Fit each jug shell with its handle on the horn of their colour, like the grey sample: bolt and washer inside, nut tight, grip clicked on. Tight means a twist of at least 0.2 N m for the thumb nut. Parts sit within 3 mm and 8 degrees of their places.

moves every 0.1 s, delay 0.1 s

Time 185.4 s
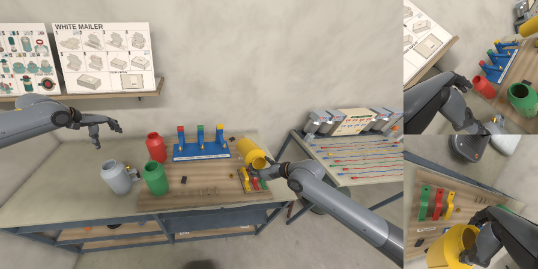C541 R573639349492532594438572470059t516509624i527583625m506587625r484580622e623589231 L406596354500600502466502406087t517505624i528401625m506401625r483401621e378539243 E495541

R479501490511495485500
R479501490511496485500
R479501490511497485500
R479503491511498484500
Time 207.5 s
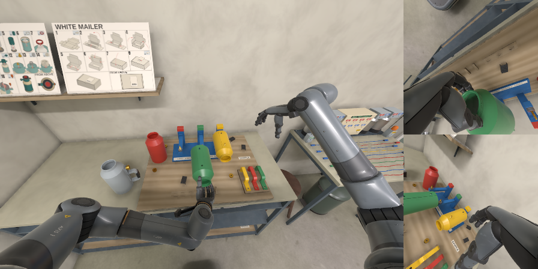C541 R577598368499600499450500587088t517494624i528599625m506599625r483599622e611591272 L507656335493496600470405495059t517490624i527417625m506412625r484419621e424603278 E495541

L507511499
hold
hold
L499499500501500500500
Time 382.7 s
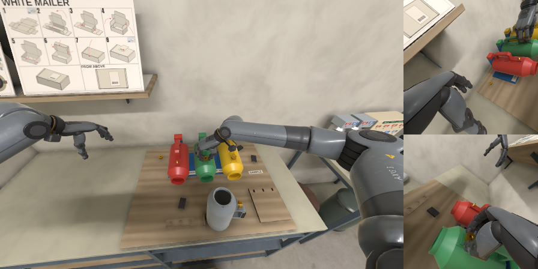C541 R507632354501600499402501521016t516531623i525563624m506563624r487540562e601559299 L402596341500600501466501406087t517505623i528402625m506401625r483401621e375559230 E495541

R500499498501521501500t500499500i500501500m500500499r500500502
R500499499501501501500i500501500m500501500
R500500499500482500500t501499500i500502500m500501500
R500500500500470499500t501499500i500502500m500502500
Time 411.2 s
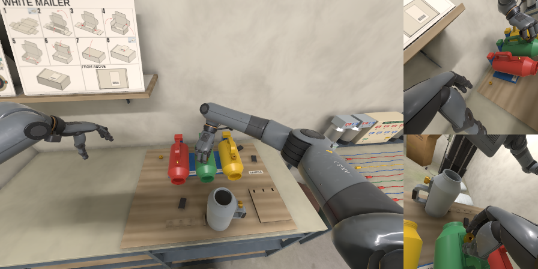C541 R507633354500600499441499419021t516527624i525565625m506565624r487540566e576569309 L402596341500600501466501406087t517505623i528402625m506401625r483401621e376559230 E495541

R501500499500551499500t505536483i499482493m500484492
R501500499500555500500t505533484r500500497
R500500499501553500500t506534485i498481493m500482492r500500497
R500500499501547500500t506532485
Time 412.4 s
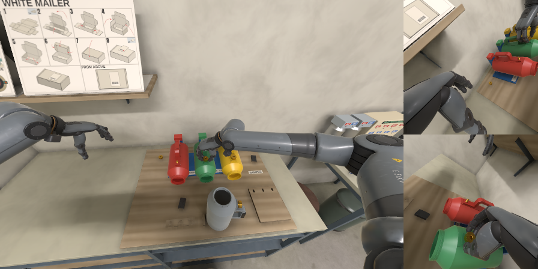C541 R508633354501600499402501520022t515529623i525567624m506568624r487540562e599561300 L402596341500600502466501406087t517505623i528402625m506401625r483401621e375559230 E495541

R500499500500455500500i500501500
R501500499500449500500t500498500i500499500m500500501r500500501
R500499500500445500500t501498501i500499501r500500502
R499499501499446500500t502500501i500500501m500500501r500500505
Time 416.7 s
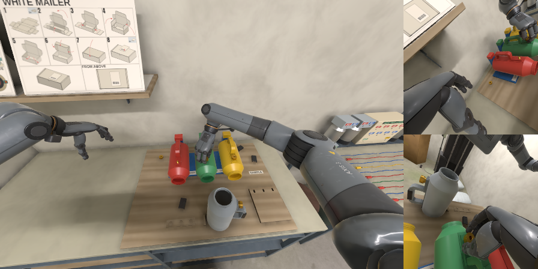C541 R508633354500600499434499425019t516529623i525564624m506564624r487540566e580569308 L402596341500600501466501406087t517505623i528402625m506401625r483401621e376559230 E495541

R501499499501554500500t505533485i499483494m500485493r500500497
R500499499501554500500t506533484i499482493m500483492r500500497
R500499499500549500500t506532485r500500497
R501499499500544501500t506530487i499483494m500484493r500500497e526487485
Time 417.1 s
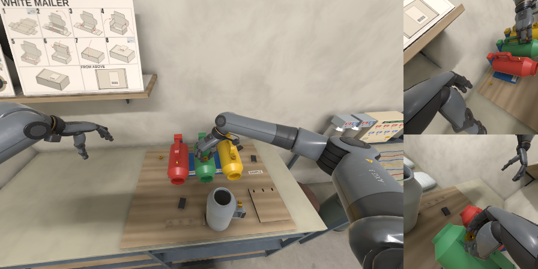C541 R507633354501600499400501493016t515532623i525564624m506564624r487540562e598566300 L402596341500600501466501406087t517505623i528402625m506401625r483401621e375559230 E495541

R501499499501538501500t503517494i499491497m500491497r500500499
R500499499501532501500t500502500i500499500m500499500r500500502
R500499499500518500500t500499500i500501500m500501500r500500502
R501500499500497500500t500499500i500502500m500502500
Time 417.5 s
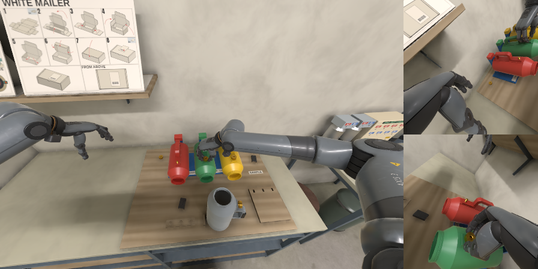C541 R507633354500600499410500543019t515529623i525564624m506565624r487540561e603565296 L402596341500600501466501406087t517505623i528402625m506401625r483401621e375559230 E495541

R501500500500478500500t501499500i500502500m500502500
R500501501500466500500t500498500i500502500m500502500
R500500501500461499500i500502500
R500499500500455500500
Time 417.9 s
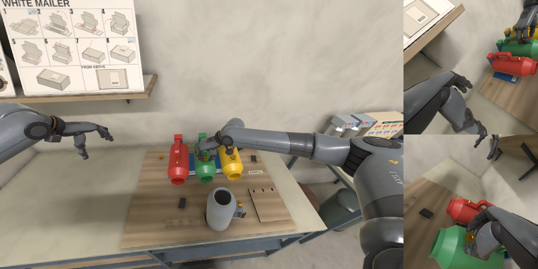C541 R508633354500600499400500509023t515528623i525567624m506568624r487540562e598564300 L402596341500600502466501406087t517505623i528402625m506401625r483401621e375559230 E495541

R500499500500449500500t501498500r500500502
R499499500500446500500t501498500r500500503
R499500500500445500500t502500500r500500504e448503521
R499500500500453500500t501504500i500496500m500496500r500500503
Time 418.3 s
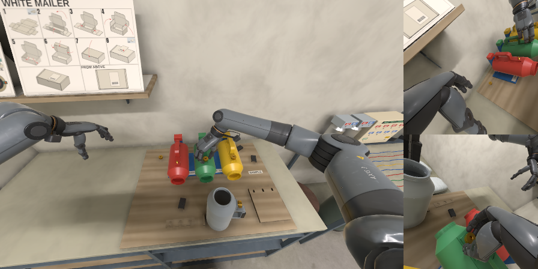C541 R507633354499600500421499439026t516526623i525568624m506568624r487540564e580568308 L402596341500600501466501406087t517505623i528402625m506401625r483401621e375559230 E495541

R500499500500466499500
R501499500500488499500t500499500i500496500m500496500
R501500500500510499500t500502500i500499500m500499500
R502501499500531499500t502524492i499490497m500490496r500500498e530500492
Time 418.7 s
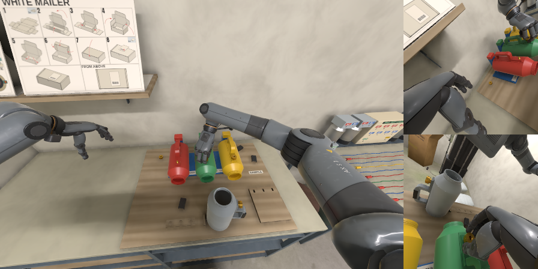C541 R507633354499600499447499415022t517526623i525565625m506565624r487540567e574568310 L402596341500600501466501406087t517505623i528402625m506401625r483401621e376559230 E495541

R502500500500546499500t506543479i498480492m500482490r500500497
R501500499500553500500t508548472i498476489m500477487e550496481
R500500499500554500500t508543476m500479489r500500497
R500500499501551500500t508541478i498476490m500478489r500500497e539485481
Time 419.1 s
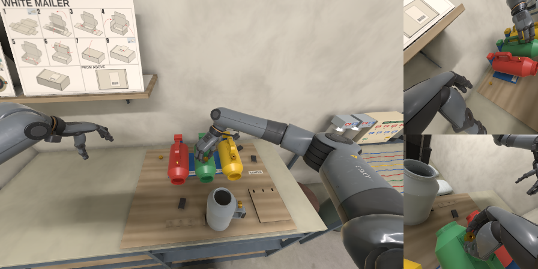C541 R507633354501600499406500466016t515532622i525564624m506564624r487540564e592566303 L402596341500600501466501406087t517505623i528402625m506401625r483401621e375559230 E495541

R500500499501545500500t508539481i498479492m500480491
R500500499500540501500t506530488i499485495m500485494r500500498
R500499499500534501500t502512496i500494498m500494498r500500501
R500499499500527501500t500500499i500501500m500500499
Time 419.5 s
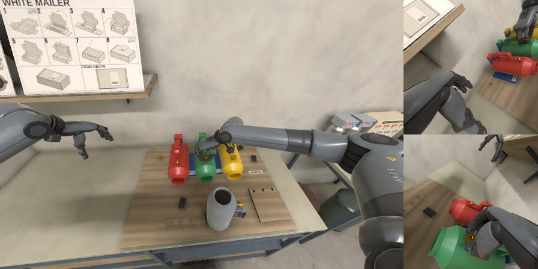C541 R508633354500600499405501530017t515531623i525564624m506564624r487540561e602561298 L402596341500600501466501406087t517505623i528402625m506401625r483401621e375559230 E495541

R500500499501507500500t500499500m500501500
R500500500501486500500t500499500i500502500m500501500
R501500501500472500500t500499500i500502500m500501500
R500500501500465500500t500498500i500503500m500502500
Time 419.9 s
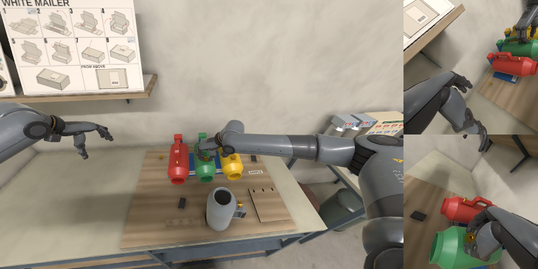C541 R508633354500600500405500530022t515528623i525566624m506566624r487540562e601560299 L402595341500600502466501406087t517505623i528402625m506401625r483401621e375559230 E495541

R500500500500460500500m500502499e480517511
R500500500500453500500t501497500r500500501
R500500500500447500500i500499500m500500501r500500502
R499499500500445500500i500499500m500500501r500500503
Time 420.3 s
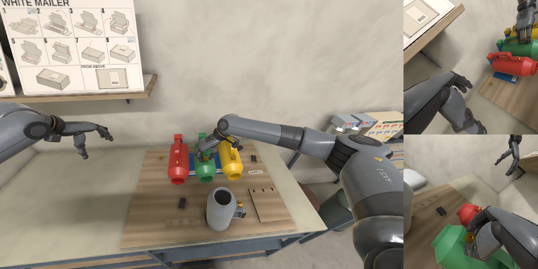C541 R508633354500600500405500468026t515526623i525569624m506568623r487540563e588567305 L402596341500600502466501406087t517505623i528402625m506401625r483401621e375559230 E495541

R499500500500448500500t502502501i500498500m500499501r500500504
R500499501500458499500t501503501i500496500m500495500
R501500500500473499500t501503501r500500501
R501500500500497499500t500499500i500496500m500495500e495495502
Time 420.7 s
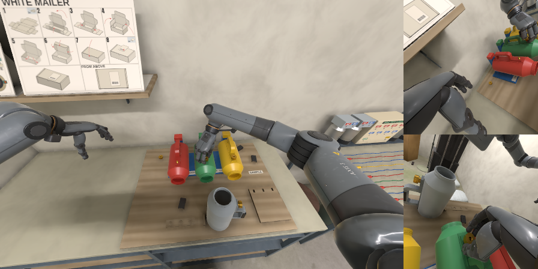C541 R507633354499600499447499415023t517526624i525565624m506566625r487540567e572568310 L402596341500600501466501406087t517505623i528402625m506401625r483401621e376559230 E495541

R501500500501519499500t501514496i500496498m500495497r500500499e519496496
R502500499501537499500t504531488i499488495m500489494r500500497
R502500499500549499500t505539482i499483493m500485491
R501500499500554500500t507542478i498479492m500481490r500500497
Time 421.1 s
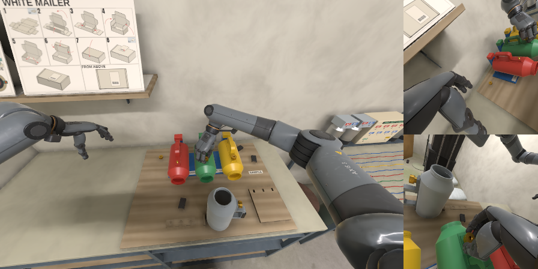C541 R508633354500600500422500438017t516530623i525564624m506563623r487540565e585568306 L402596341500600501466501406087t517505623i528402625m506401625r483401621e375559230 E495541

R500499499500554501500t508543476i498477490m500479489r500500497e545488479
R500499499500549501500t508542477i498477491r500500497
R500500499500544500500t507539480i498479492m500481491r500500497
R500499499500539500500t506534484i499482493m500484492r500500497
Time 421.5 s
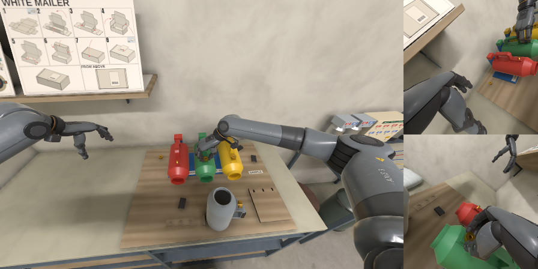C541 R508633354501600499400501508015t516531622i525564624m506563623r487540561e600563299 L402596341500600501466501406087t517505623i528402625m506401625r483401621e375559230 E495541

R500499499501532501500t506529488i499485495m500487495
R500499499501523501500t505525490i499487496m500489496r500501497
Rt505523492i499488496
R499499499500503500500t504520493i499488496m500490496
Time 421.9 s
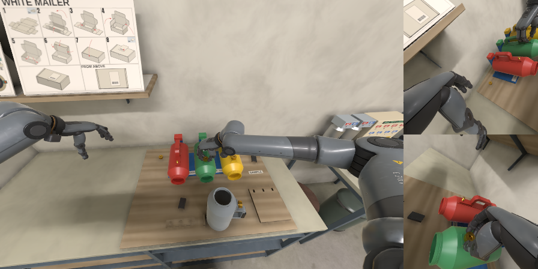C541 R508633354500600499412500548016t516531622i525564624m506564624r487541558e603563296 L402596341500600501466501406087t517505623i528402625m506401625r483401621e375559230 E495541

Rt504519493r500501499
Ri499489496r500502499
Rt503518495i499490497m500491497r500501500
Rt501507498i500496499m500496499
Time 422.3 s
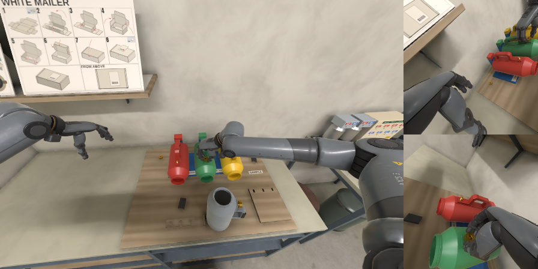C541 R507633354500600499412500548017t517531623i525564624m506563624r486543556e603563296 L402596341500600501466501406087t517505623i528402625m506401625r483401621e375559230 E495541

R500500499500499500500t499500500i500501500m500501500r500499501
R501501499500487500500t500499500
R501501499500472500500t500499500i500502500m500502500r500499500
R501500500500464500500t500498500i500502500m500502500
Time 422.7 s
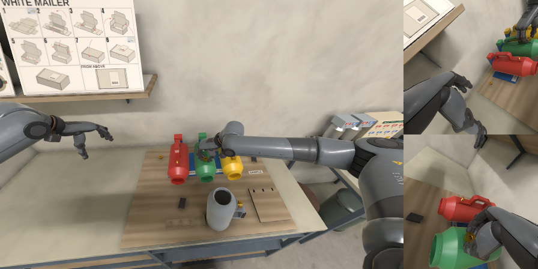C541 R508633354500600499407500536020t516529623i525566624m506565624r487542557e602561298 L402596341500600502466501406087t517505623i528402625m506401625r483401621e375559230 E495541

R500499501500459500500t500498500i500502500m500502500e481514511
R499499500500454500500t500498500
R500500499500450500500t500498500r500500501
R500499500500448500500t501500500r500499508
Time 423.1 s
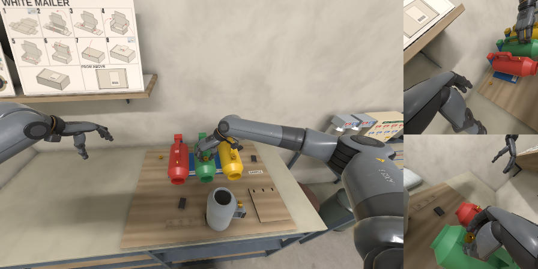C541 R507633354500600499403500474025t516527623i525568624m506567624r487542557e590567304 L402596341500600501466501406087t517505623i528402625m506401625r483401621e375559230 E495541

R500500501500446500500t501504500i500496500m500496500r500499510
R499500501500447500500
Rt500500501m500496500
R500499500500501498500t500502500i500501500m500499500
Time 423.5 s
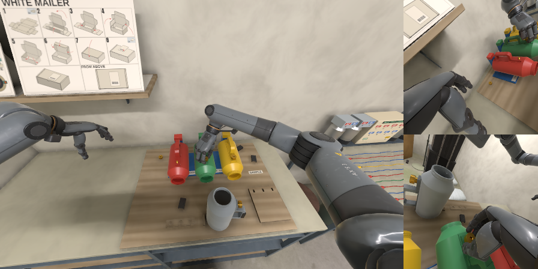C541 R507633354498600499447498415021t518528623i525565624m506565624r487540566e572569310 L402596341500600501466501406087t517505623i528402625m506401625r483401621e375559230 E495541

R502500499500528498500t502524492i499490497m500490496r500500498e528498492
R503500499501546499500t505542479i498480492m500481490r500500497
R502500499500553500500t506546474i498477490m500478488
R501500499500555500500t507541478i498478491m500479489r500500497e548492478
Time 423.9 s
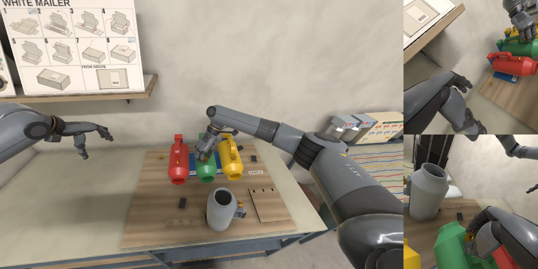C541 R507633354501600499415500448016t516532622i525564624m506564624r487541565e588569305 L402596341500600501466501406087t517505623i528402625m506401625r483401621e375559230 E495541

R500500499500551500500t507540479m500478489r500500497
R500500499501546500500t508536482i498480492m500480491
R500500499501541501500t506527489i499486495m500486494
R500500499500535501500t502510497i500496499m500495498r500500501
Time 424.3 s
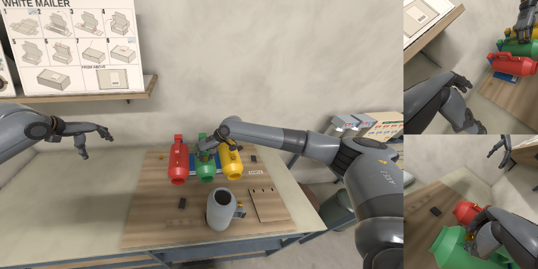C541 R508633354501600499402501517016t515531623i525563624m506564624r487541562e601564298 L402596341500600501466501406087t517505623i528402625m506401625r483401621e375559230 E495541

R500499499500526501500t499500500i500501500m500501500
R500500499500505500500t499499500i500501500m500501500
R501500499501484500500t500499500i500502500m500501500
R501500500501470500500t500499499i500502500m500502500
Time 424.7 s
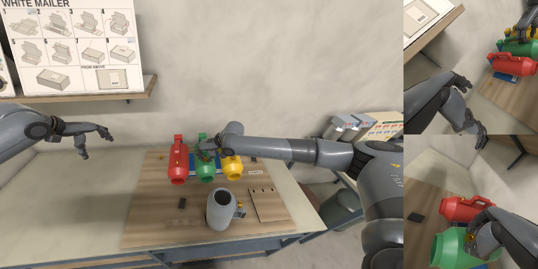C541 R507633354500600499408500539020t515529623i525565624m506566624r487541563e602564297 L402596341500600501466501406087t517505623i528402625m506401625r483401621e375559230 E495541

R500500501500463500500t500498499i500503500m500503500
R499500501500458500500i500503500e475517514
R500499500500451500500i500501500
R500500499500447500500t500499500i500499500m500499500
